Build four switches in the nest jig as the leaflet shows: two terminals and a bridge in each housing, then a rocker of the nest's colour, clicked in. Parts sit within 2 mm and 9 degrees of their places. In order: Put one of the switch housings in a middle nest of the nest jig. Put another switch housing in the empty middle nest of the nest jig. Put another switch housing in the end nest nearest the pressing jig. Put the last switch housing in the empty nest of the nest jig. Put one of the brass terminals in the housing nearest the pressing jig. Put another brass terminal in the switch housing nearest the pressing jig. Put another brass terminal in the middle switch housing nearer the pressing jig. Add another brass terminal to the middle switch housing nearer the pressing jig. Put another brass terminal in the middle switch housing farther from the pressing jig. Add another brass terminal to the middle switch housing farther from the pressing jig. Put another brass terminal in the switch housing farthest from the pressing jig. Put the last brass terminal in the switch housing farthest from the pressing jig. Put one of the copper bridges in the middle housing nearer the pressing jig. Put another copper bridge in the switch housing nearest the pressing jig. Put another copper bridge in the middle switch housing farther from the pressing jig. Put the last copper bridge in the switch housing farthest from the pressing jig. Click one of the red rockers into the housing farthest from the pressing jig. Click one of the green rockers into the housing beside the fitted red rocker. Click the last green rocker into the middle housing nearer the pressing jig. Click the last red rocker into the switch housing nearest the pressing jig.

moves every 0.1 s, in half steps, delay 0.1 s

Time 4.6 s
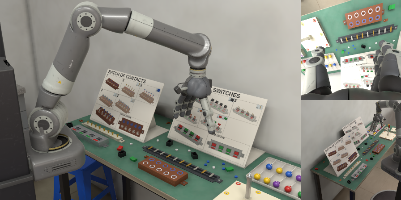C521 R544632543500600500451500587152t500408676i530590678m500590678r470590678e449535533

hold
B499500503
B497500510
B494500520
B491500530
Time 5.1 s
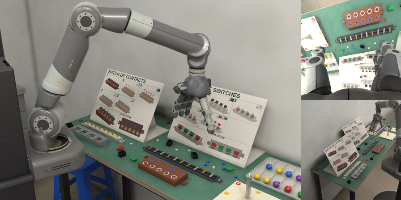C521 R543632546500600500449500586152t500408676i530590678m500590678r470590678e449535533

R498500502 B489500539
B486499548
B484499555
R498498502 B482499561
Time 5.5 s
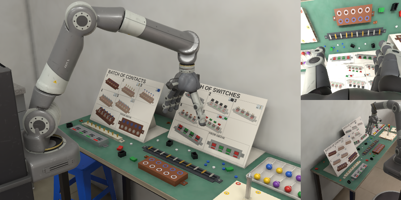C521 R536632559500600500440500580152t500408676i530590678m500590678r470590678e443535537

B481499566
B479499572
B478498575
B477498578
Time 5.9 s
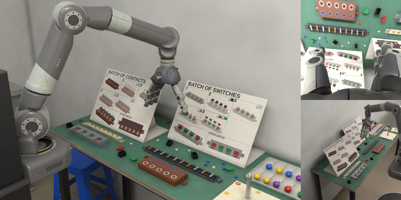C521 R516632586500600500423500564152t500408676i530590678m500590678r470590678e433535542

R498500500 B477498578
B477498577
B477498575
B478498573
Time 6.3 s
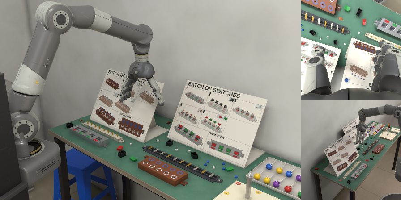C521 R492632605500600500411500546152t500408676i530590678m500590678r470590678e420535544

B480498569
R502500500 B482499563
B483499557
B485499551
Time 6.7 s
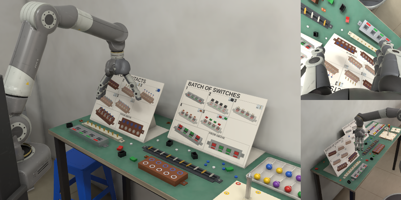C521 R463632620500600500403500524152t500408676i530590678m500590678r470590678e407535544

B487499544
B490499534
R502500500 B493499525
B496499516
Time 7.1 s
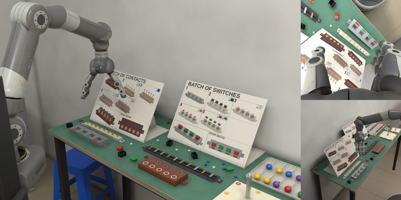C521 R447632624500600500401500512152t500408676i530590678m500590678r470590678e400535542

R504500499
hold
hold
hold
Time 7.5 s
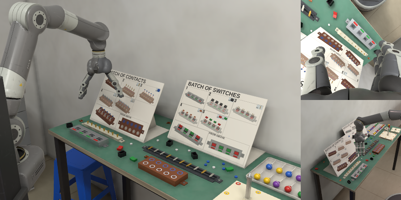C521 R444632625500600500400500509152t500408676i530590678m500590678r470590678e398535542

hold
Ri500502499r500502499
Ri500511495r500511495
Ri500517491r500517491
Ri500523487r500523487
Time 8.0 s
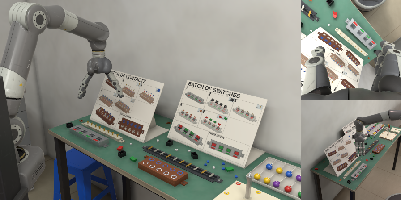C521 R444632625500600500400500509152t500408676i530593677m500590678r470593677e399535542

Ri500521487r500521487
Ri500518487r500518487
hold
hold
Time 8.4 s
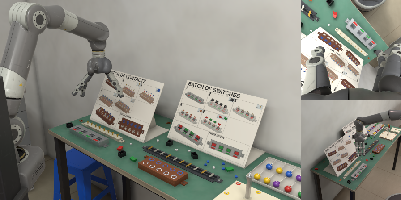C521 R444632625500600500400500509152t500407676i530621660m500590678r470621660e399535542

Ri500504496r500504496
R498502502t500509500i500504497m500492500r500504497
R493508506500498500500t500512500m500488500
R489514508500496500500t500511500m500489500
R487514509500496500500t500509499m500490499
R486514509500496500500t500508499m500489499
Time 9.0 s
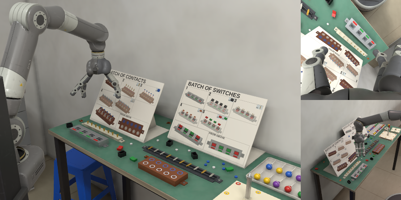C521 R443633626500600500400500508140t500417677i530624658m500580679r470624658e399536542

R484520511500494500500t500507499m500489499
R480526514500492500500t500506500m500488500
R477528517500490500500t500507500m500487500
R473530518500488500500t500508500m500487500
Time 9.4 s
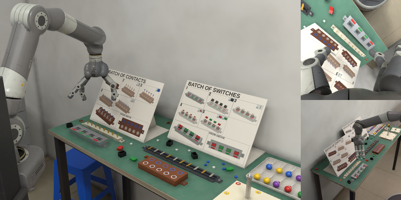C521 R439638629500600500400500503115t500427676i530625657m500565678r470625657e399537545

R473530520502488500500t500509500m500487500
R473532520502488500500t500509500m500487497
R473532520500486500500t500509500m500488492
R471532520500486500500t500509500m500487486
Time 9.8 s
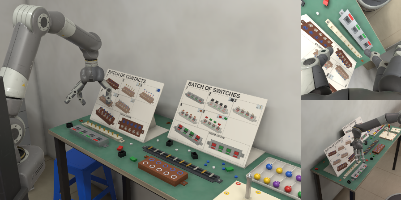C521 R433645633500600500400500494091t500435676i530625657m500549677r470625657e399538548

R471532520500486500500t500510500m500488486
R473530518500488500500t500510500m500489490
R477528517502490500500t500510498m500491495
R478526515500490500500t500511492m500498499
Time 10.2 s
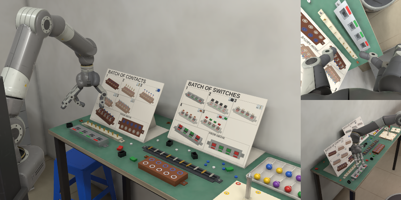C521 R427651637500600500401500484067t500444676i530625657m500534663r470625657e400541553

R478524515500490500500t500512487m500496500
R480522514500492500500t500512484
R484522511500494500500t500512488
R486518511502496502500t500509494m500499500
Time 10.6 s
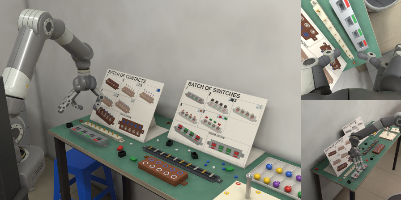C521 R422657640500600499403500477046t500459667i530625657m500528660r470625657e400543556

R487512509502496502500t500507498
R491510506500496500500t500500503i500497502m500490496r500497502
R491510506t500494503i500501500m500501500r500500501
R493508506t500502500i500501499m500501500
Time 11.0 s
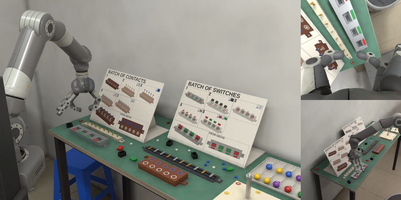C521 R419661643500600500404500473031t500470658i530624657m500525660r470624657e400544558

Rm500505502
Rr500501499
Rt500502499
hold
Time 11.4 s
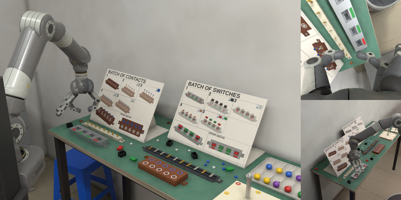C521 R418662644500600500404500473032t500471658i530625657m500526660r470624657e400545559

hold
hold
R502500498
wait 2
R500500500500498500500
hold
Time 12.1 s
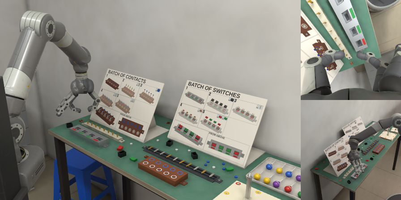C521 R419662643500600500404500473032t500471658i530625657m500526660r470625657e400545559

R498502502
R484512511500498500500
R464526524500496500500
R441544539498490502500
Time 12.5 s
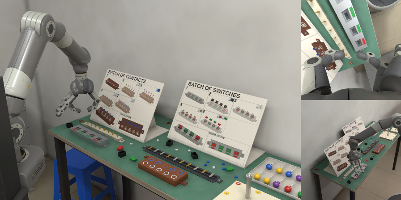C521 R418663644500600500404500472032t500471658i530625657m500526660r470625657e400545560

R423558551499484504500
R421560551500484502500
R428552545500486502500
R446538534500490502500
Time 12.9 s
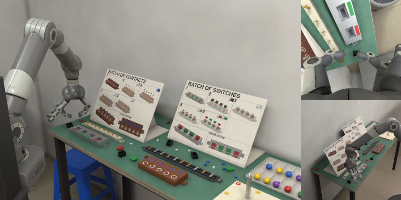C521 R402675654498600499407498462032t500471658i530625657m500526660r470625657e398554571

R466526523500494502500
R484512511
hold
hold
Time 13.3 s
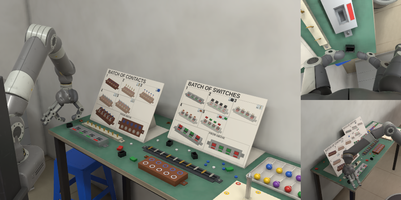C521 R393681660497600498410497458032t500471658i530625657m500526660r470625657e396559578

hold
hold
R500514500
R498528500
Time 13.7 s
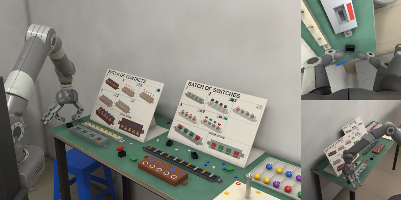C521 R393681660497600498409497458032t500471658i530625657m500526660r470625657e396559577

R498528502
R500518500
hold
hold
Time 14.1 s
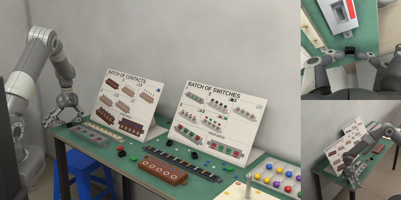C521 R393686660497600498409496458032t500471658i530625657m500526660r470625657e396562580

R500500500
hold
Rt500504500m500496500
Rt500505500m500495500
Rm500495500
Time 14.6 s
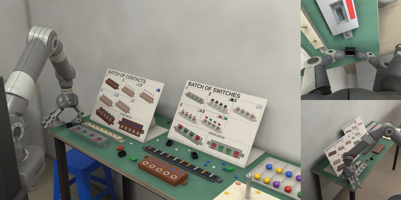C521 R393687660497600498409497458029t500472658i530625657m500525660r470625657e396562580

Rt500504500m500495500
Rt500499500i500499501m500498499r500499501
Rt500499499i500495504m500497498r500496504
R500500500i500493506r500494505
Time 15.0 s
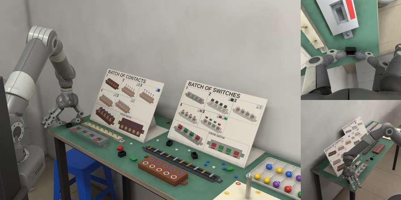C521 R393686660497600498409497458024t500474658i530624657m500522660r470624657e396561580

R500492500t500502499i500493506m500497499r500493506
R502480500500504500500i500494505r500492506
R509462492500518500500i500493505r500492506
R518452480500534500500i500494504m500497499
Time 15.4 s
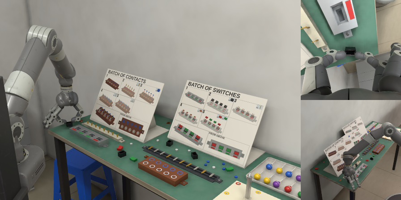C521 R393684660497600498409497459023t500474658i530617663m500521660r470617663e396560579

R537458460500556500500r500496503
R553470440500574500500
R560484435500580500500
R557494437500578500500
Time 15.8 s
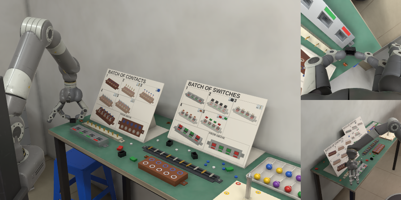C521 R403675650497600501400497507023t500474658i530611667m500521660r470611668e395551570

R552500444498570500500
R549502449498562500500
R544504454500550500500
R535506460500538500500
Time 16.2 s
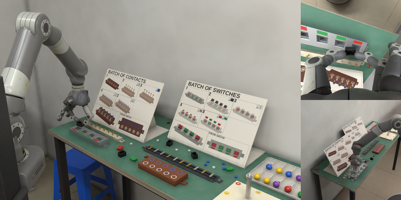C521 R414675637497600502417496556023t500474658i530611667m500521660r470611668e395545562

R523510473498524500500
R513514485498514498500
R505510495
R500502498500500500500
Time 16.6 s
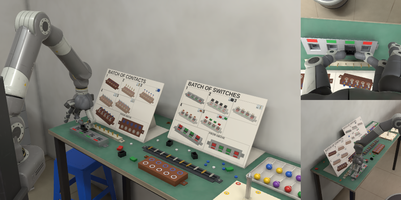C521 R419678632498600502428497569023t500474658i530611667m500521660r470611668e395544560

hold
hold
R502508500
R504514499
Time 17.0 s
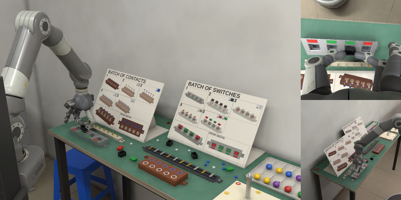C521 R419678632498600502428497569023t500474658i530611667m500521660r470611668e396544560

R504516501
R502512502
R500508500
R500506498
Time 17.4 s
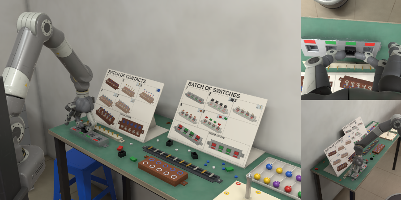C521 R419681632498600502428497569023t500474658i530611667m500521660r470611668e397545562

hold
R500500500
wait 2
Rt500501500m500498500
R500496500t500501500m500499500
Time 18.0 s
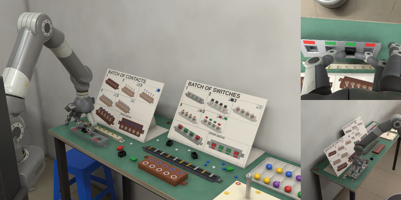C521 R419681632498600502428497569023t500474658i530611667m500521660r470611668e397546562

R500490500t500498500m500502500
R503484495t500497500m500503500
R518484480t500496500i500501499m500505500r500501499
R539486461t500498500i500507495m500504500r500507495
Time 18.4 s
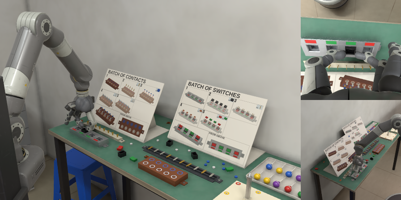C521 R419680632498600502428497569024t500474658i530611667m500521660r470611668e396545561

R559492441502500502500i500510493m500503500r500510492
R573496428i500509493r500510492
R579498418500498502500i500506495r500507494
R579500418500496502500i500504496r500505496
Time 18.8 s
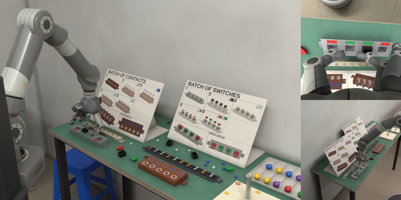C521 R432678620497600504428495569032t500471658i530620661m500526660r470619661e401541553

R579500418500498502500
R581500416500498502500
R581500416i500501499
R579502418500500502500
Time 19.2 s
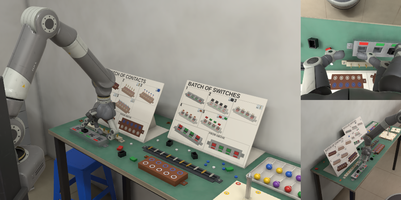C521 R448677604496600505426494567032t500471658i530624657m500526660r470624657e408539544

R571504428i500501500
R561510439500498500500
R542516457e520508496
R525516474
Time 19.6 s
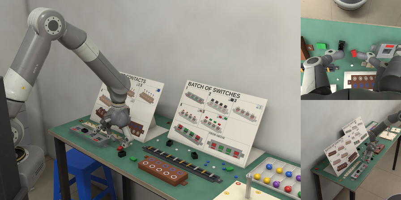C521 R466679585494600505426492566032t500471658i530626656m500526660r470624657e415540538

R510510490
hold
hold
hold
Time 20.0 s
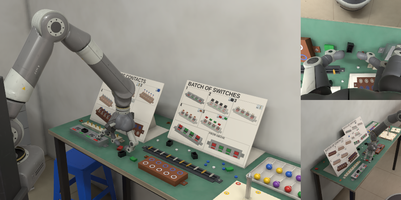C521 R469681581494600505425492566032t500471658i530625657m500526660r470624657e417541538

hold
R498516498500504500500t500504500m500496500
R497530496500508500500t500502499i500499501m500498499r500499501
R497528496t500502499i500496503m500497499r500494505
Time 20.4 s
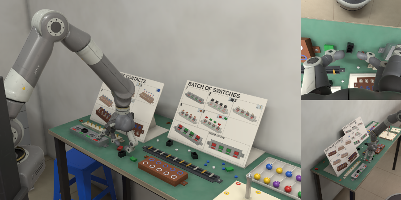C521 R469682581494600505426492567031t500472658i530625657m500526660r470624657e417542538

R500516498t500499500i500500499m500499500r500501500
R500506500t500501500i500499500m500497500r500498501
R500502502t500502501i500503498m500498501r500504497
Rt500501500i500501500m500498500r500501499
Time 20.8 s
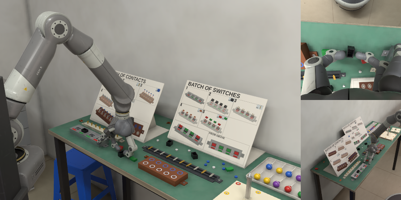C521 R469686581494600505428493569027t500473657i530622659m500523660r470622659e419543540

Rt500502499i500496503m500498499r500496504
Rt500501500i500499500m500499500r500499500
Rt500503500i500501499m500497500
Rt500505501i500504497m500496501r500505495
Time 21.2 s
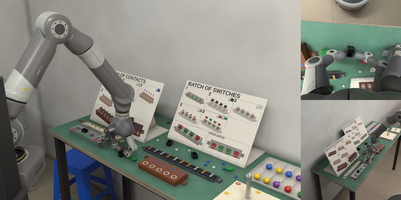C521 R469687581495600505428492569022t500475657i530621660m500521659r470620662e419543540

Rt500505500m500496500
Rt500504500m500495500
Rt500499500m500499500
Rt500500499i500497503m500497499r500503497
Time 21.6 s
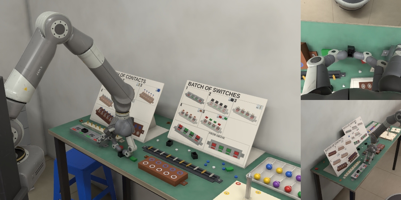C521 R469687581495600505428492569015t500479658i530625657m500518660r470619662e419543540

Ri500495505m500497498r500501499
Rt500502499i500494505r500499500
Ri500495504
R500498500i500496503r500501499
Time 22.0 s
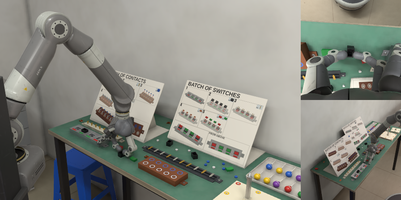C521 R469687581495600505428492569015t500478658i530622660m500516660r470617663e419543540

R500490500i500495504
R498478500500504500500i500495504
R490462510500518500500t500502499i500496503r500504497
R478452523500534500500i500498501m500498500
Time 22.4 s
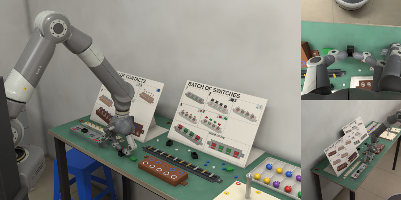C521 R469684581495600505429493570014t500479658i530615665m500516659r470613667e418542539

R460460543500550500500
R445474558498564500500i500499501r500502498
R438486564496570501500i500498501m500497499
R439494561498572498500
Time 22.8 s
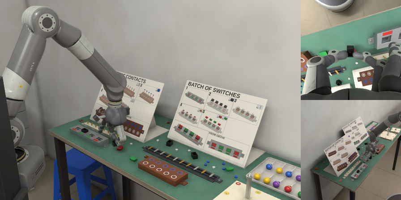C521 R460676590497600507459493591013t500479658i530613666m500516660r470615665e408538540

R441500561498572498500
R441500563498572500500
R441500563498574502500
R439502561500572502500
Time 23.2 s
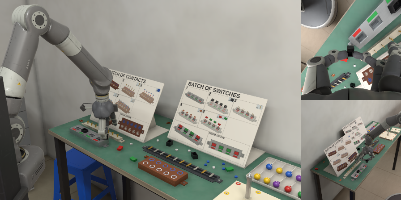C521 R447675604501600505514495599013t500479658i530610668m500516660r470611668e398538548

R441502563500564500500
R448502556498552500500
R458506545500540502500
R473510530500526502500
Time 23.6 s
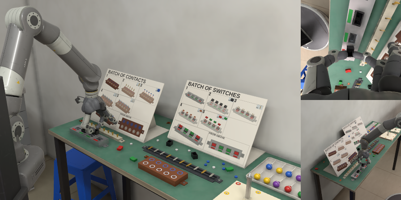C521 R434675617502600503559496581013t500479658i530610668m500516660r470611668e389540556

R485514515500512500500
R493510507502504500500
R498502500502502500500
hold
